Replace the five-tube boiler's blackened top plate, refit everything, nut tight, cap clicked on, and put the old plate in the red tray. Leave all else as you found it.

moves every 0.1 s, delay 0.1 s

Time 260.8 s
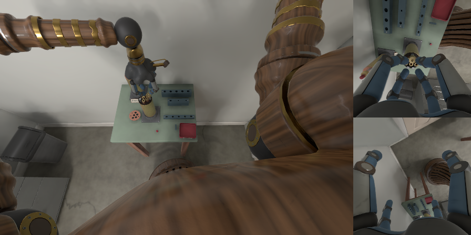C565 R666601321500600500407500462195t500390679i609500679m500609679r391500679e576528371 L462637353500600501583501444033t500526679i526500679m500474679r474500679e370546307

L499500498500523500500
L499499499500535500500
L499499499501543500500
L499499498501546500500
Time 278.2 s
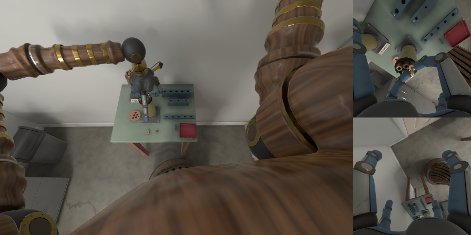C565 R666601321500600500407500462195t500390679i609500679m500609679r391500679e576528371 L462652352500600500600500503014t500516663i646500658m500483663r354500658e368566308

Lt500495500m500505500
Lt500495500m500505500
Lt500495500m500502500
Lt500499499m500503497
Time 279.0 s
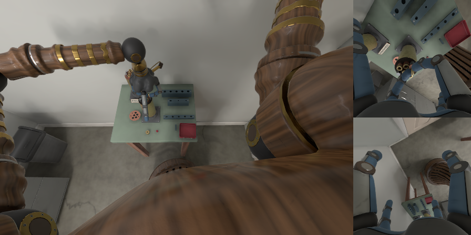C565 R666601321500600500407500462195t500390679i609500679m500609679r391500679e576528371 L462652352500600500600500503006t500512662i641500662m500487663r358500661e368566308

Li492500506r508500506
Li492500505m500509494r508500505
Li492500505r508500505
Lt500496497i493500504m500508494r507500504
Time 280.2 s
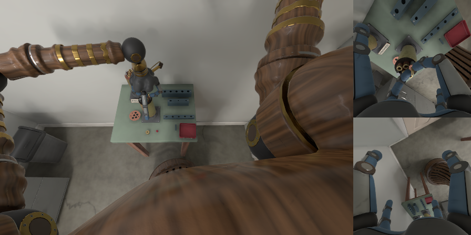C565 R666601321500600500407500462195t500390679i609500679m500609679r391500679e576528371 L462652352500600500600500503014t500516663i633500667m500483664r367500667e368566308

Lt500508500i510500492r490500492
Li507500494r493500494
Li505500496r495500496
hold
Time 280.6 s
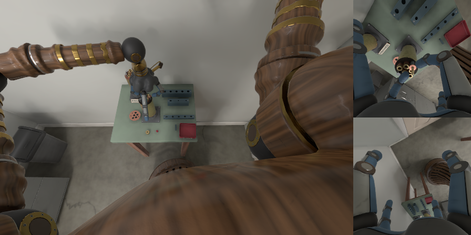C565 R666601321500600500407500462195t500390679i609500679m500609679r391500679e576528371 L462652353500600500600500503031t500525663i645500659m500475663r356500659e368566308

hold
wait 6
L500501498
hold
hold
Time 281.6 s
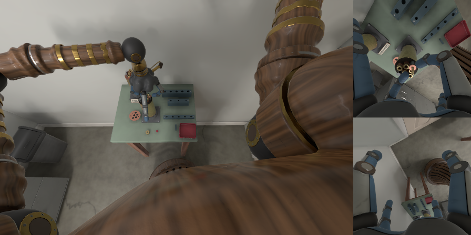C565 R666601321500600500407500462195t500390679i609500679m500609679r391500679e576528371 L462653352500600500600500503031t500525663i646500658m500474663r354500658e368566308

hold
Lt500496500m500504500
Lt500495500m500505500
Lt500495500
Lt500495500m500505500
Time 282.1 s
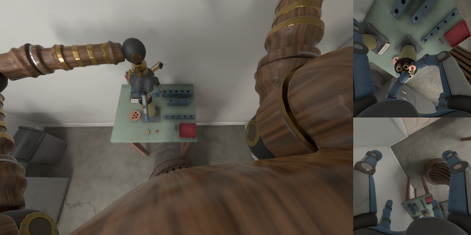C565 R666601321500600500407500462195t500390679i609500679m500609679r391500679e576528371 L462653352500600500600500503023t500521663i646500658m500478663r354500658e368566308

Lt500495500m500505500
Lt500495500m500505500
Lt500495500m500505500
Lt500495500m500505500
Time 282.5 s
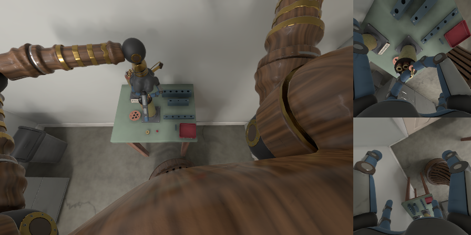C565 R666601321500600500407500462195t500390679i609500679m500609679r391500679e576528371 L462653352500600500600500503013t500516663i646500658m500483663r354500658e368566308

Lt500497500m500502500
Lt500498498m500504497r501500501
Lt500496496i496500503m500507494r505500504
Lt500495494i492500507m500509492r507500506
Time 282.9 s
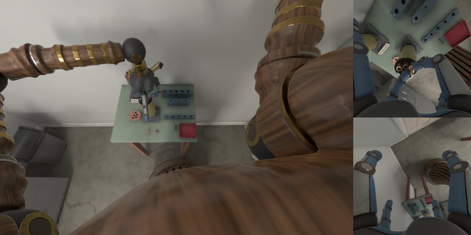C565 R666601321500600500407500462195t500390679i609500679m500609679r391500679e576528371 L462653352500600500600500503011t500515664i645500659m500484664r355500659e368566308

Li492500507m500509493r508500506
Lt500494495i492500506r508500506
Li492500506m500508494r508500506
Li492500506r508500505
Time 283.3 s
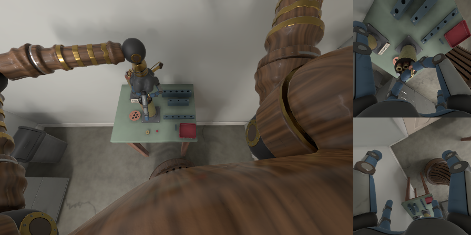C565 R666601321500600500407500462195t500390679i609500679m500609679r391500679e576528371 L462653352500600500600500503011t500515663i634500668m500484663r366500667e368566308

Li492500505r508500505
L499498499i494500504r508500505
L499493499i498500501r508500505
L499488498i497500502r509500505
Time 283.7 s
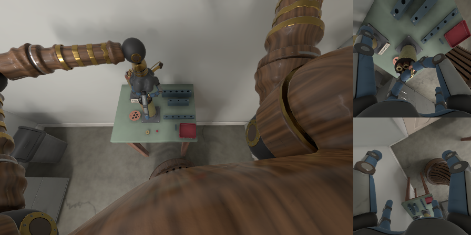C565 R666601321500600500407500462195t500390679i609500679m500609679r391500679e576528371 L462651352501600500600499503011t500515663i628500672m500484663r376500673e368566308

L499485498
L500482499r505500502
L502478498500499500500r504500502
L509480496500498500500e508494506
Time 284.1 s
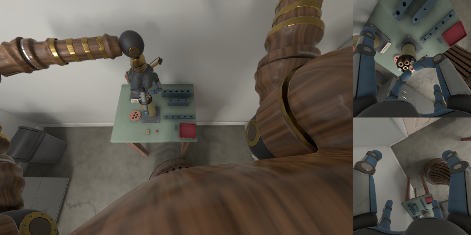C565 R666601321500600500407500462195t500390679i609500679m500609679r391500679e576528371 L463643352500600500600500504011t500515663i625500674m500484663r382500676e368561308

L526488493500496500500
L541498489500495501500
L548506487500494501500
L545516488500493500500
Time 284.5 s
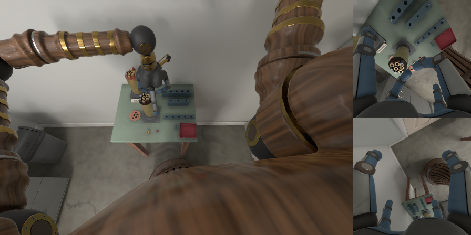C565 R666601321500600500407500462195t500390679i609500679m500609679r391500679e576528371 L478642349500600500599500511011t500515663i625500674m500484663r383500677e380561316

L531532491500493499500
L516544494500493499500
L505550496500493499500
L500552498501494499500
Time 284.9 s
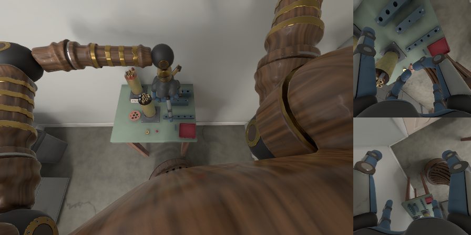C565 R666601321500600500407500462195t500390679i609500679m500609679r391500679e575528371 L487660347500600499598501521011t500515663i625500674m500484663r384500677e388571320

L499553499501494500500e505535498
L499553498501494500500
L500553498501494500500
L500551499501494499500
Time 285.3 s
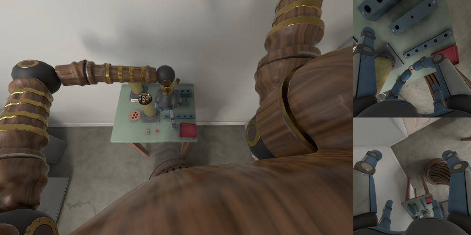C565 R666601321500600500407500462195t500390679i609500679m500609679r391500679e576528371 L487683347499600500595501530011t500515663i625500674m500484663r384500677e391586319

L499547499501495499500
L498540499501496500500
L499529499
L499518498
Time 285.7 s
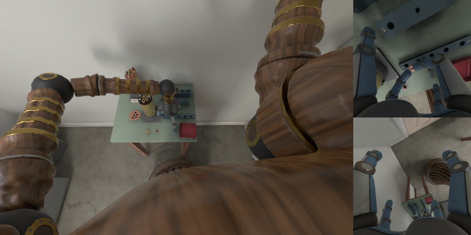C565 R666601321500600500407500462195t500390679i609500679m500609679r391500679e576528371 L487702347499600500593501536011t500515663i625500674m500484663r384500677e394596318

L499510499
L500506499500499499500
L500503499
hold
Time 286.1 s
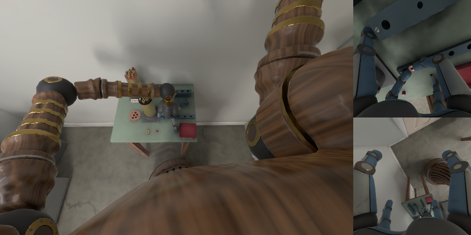C565 R666601321500600500407500462195t500390679i609500679m500609679r391500679e576528371 L487705347500600500593500537011t500515663i625500674m500484663r384499677e394598317

hold
Lt500496497m500506496r501500500
Lt500499499m500501499r501500500
Lt500501500m500499500r499500500
Lt500502500m500498500r499500500
Lt500503500m500497500
Lt500503500m500497500r501500500
Lt500507500i506500496m500493500r494500497
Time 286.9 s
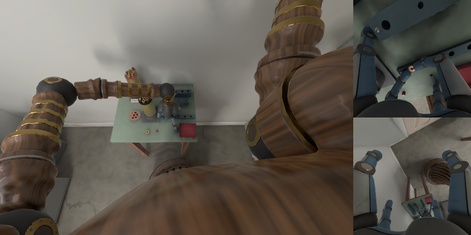C565 R666601321500600500407500462195t500390679i609500679m500609679r391500679e576528371 L487705347500600499593500537017t500518663i625500674m500481663r383499677e394598317

Lt500508500i511500492m500492500r487501493
Li515500489m500494500r473501483
Li512500491
Li511500491
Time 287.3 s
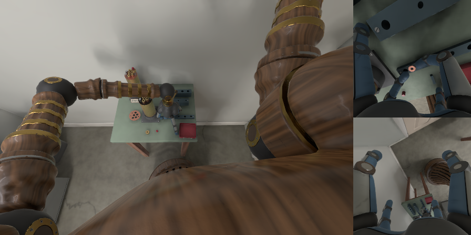C565 R666601321500600500407500462195t500390679i609500679m500609679r391500679e576528371 L487705347500600500593500537031t500525663i638500664m500475663r361500663e394598317

Li507500494r494500495
Li505500496r497500497
Li503500498
Lr499500499
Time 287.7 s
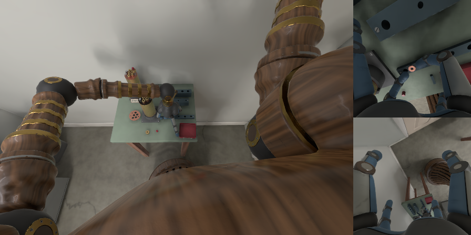C565 R666601321500600500407500462195t500390679i609500679m500609679r391500679e575528371 L487705347500600500593500537031t500525663i646500657m500474663r357500661e394598317

L499498498t500496500m500504500
L499493498t500495500m500505500
L499485499t500495500
L499473499500498500500t500496500m500505500
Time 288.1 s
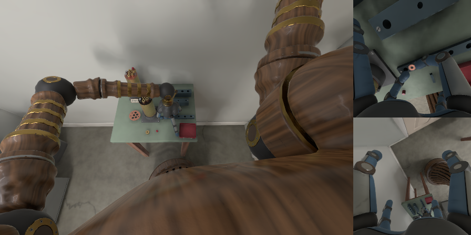C565 R666601321500600500407500462195t500390679i609500679m500609679r391500679e576528371 L487702347500600500593500537023t500521663i645500658m500478663r356500660e393596317

L500462499500495500500t500498499m500504498r499500499
L500453499500492500500t500499500m500501500r498500498e495482503
L500449498500490500500t500499499m500502499
L499447499500489500500t500496498i498500501m500505497r500499500
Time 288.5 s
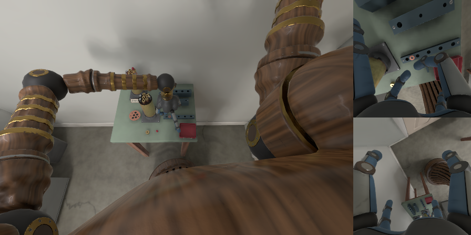C565 R666601321500600500407500462195t500390679i609500679m500609679r391500679e576528371 L487680347501600501587499549017t500518662i645500659m500482662r357500660e389588318

L500446499499488500500t500500501i501500499m500500501r497500497
L500446498499488501500t500501501i502500498
L498447499500488501500m500498502
L494448500500488500500i504500496r496500496
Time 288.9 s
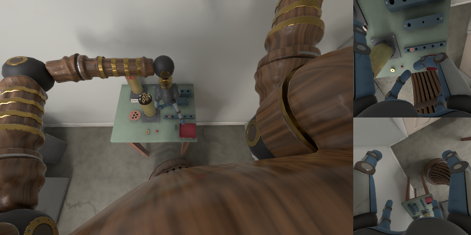C565 R666601321500600500407500462195t500390679i609500679m500609679r391500679e575528371 L487656347500600501577499564017t500518663i643500660m500482663r357500660e387576319

L486451502499487500500e488479496
L472460504499486500500i504500496
L460472507499485500500i503500497r495500496
L452485509499486500500
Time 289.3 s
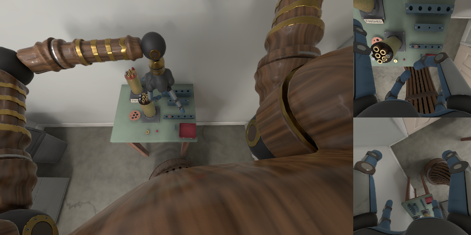C565 R666601321500600500407500462195t500390679i609500679m500609679r391500679e575528371 L476642349500600500564499577017t500519663i643500661m500482663r357500660e377567314

L448494510500488500500r497500497
L447498510500489500500i503500497
L452502509500489501500
L466511507500491501500
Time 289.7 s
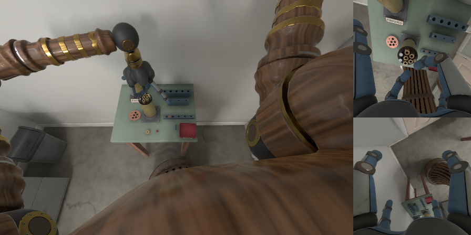C565 R666601321500600500407500462195t500390679i609500679m500609679r391500679e576528371 L453642354500600500547500588017t500519663i641500662m500482663r354500657e363566303

L480518503500494501500i503500497
L491518500500497501500
L497512500i503500497
L500505499i503500497
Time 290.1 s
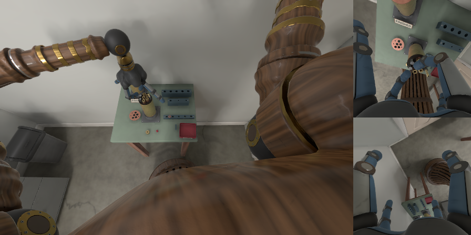C565 R667601321500600500407500462195t500390679i609500679m500609679r391500679e576528371 L449648355500600500544500590017t500519663i640500663m500482663r354500657e360569300

Li503500497
Li507500494
hold
Li507500494
